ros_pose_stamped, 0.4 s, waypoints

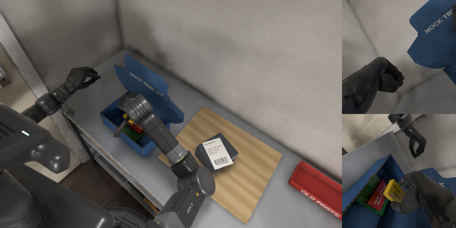R 484 77 111, 38 -9 -92, 25 97 1, 44, tips 15 18 124, 21 77 125, 4 78 126, -13 70 122, -27 73 109. L 556 309 134, 84 -22 -50, -48 13 -87, 0, tips 13 -43 123, 21 -51 126, 4 -51 126, -12 -51 122, -28 -53 109. Base. Camera 56 -260 856, 54 22 -81, 43 -90 4
right_pose: {position: {x: 0.4837, y: 0.0771, z: 0.1109}, orientation: {x: 0.125, y: 0.972, z: -0.020, w: 0.200}}
right_gripper: {position: 0.0439}
right_thumb: {thumb_x: 0.0149, thumb_y: 0.0184, thumb_z: 0.1240}
right_index: {index_x: 0.0211, index_y: 0.0770, index_z: 0.1255}
right_middle: {middle_x: 0.0036, middle_y: 0.0776, middle_z: 0.1256}
right_ring: {ring_x: -0.0126, ring_y: 0.0702, ring_z: 0.1216}
right_little: {little_x: -0.0275, little_y: 0.0729, little_z: 0.1090}
left_pose: {position: {x: 0.5564, y: 0.3094, z: 0.1342}, orientation: {x: -0.528, y: 0.686, z: -0.397, w: 0.306}}
left_gripper: {position: 0.0000}
left_thumb: {thumb_x: 0.0128, thumb_y: -0.0428, thumb_z: 0.1230}
left_index: {index_x: 0.0214, index_y: -0.0507, index_z: 0.1255}
left_middle: {middle_x: 0.0035, middle_y: -0.0507, middle_z: 0.1256}
left_ring: {ring_x: -0.0123, ring_y: -0.0510, ring_z: 0.1217}
left_little: {little_x: -0.0275, little_y: -0.0530, little_z: 0.1094}
base: {forward: 0.0000, left: 0.0000, turn_left: 0.000}

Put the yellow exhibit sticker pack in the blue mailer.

right_pose: {position: {x: 0.4813, y: 0.0757, z: 0.0652}, orientation: {x: 0.125, y: 0.972, z: -0.020, w: 0.200}}
right_gripper: {position: 0.0294}
right_thumb: {thumb_x: 0.0179, thumb_y: 0.0424, thumb_z: 0.1190}
right_index: {index_x: 0.0207, index_y: 0.0612, index_z: 0.1225}
right_middle: {middle_x: 0.0046, middle_y: 0.0666, middle_z: 0.1226}
right_little: {little_x: -0.0275, little_y: 0.0727, little_z: 0.1090}
left_pose: {position: {x: 0.5564, y: 0.3091, z: 0.1344}, orientation: {x: -0.528, y: 0.686, z: -0.396, w: 0.306}}
left_thumb: {thumb_x: 0.0138, thumb_y: -0.0442, thumb_z: 0.1222}
left_index: {index_x: 0.0210, index_y: -0.0482, index_z: 0.1247}
left_middle: {middle_x: 0.0039, middle_y: -0.0494, middle_z: 0.1249}
left_ring: {ring_x: -0.0123, ring_y: -0.0505, ring_z: 0.1217}
left_little: {little_x: -0.0280, little_y: -0.0538, little_z: 0.1094}
base: {forward: 0.0001, left: 0.0001, turn_left: 0.000}
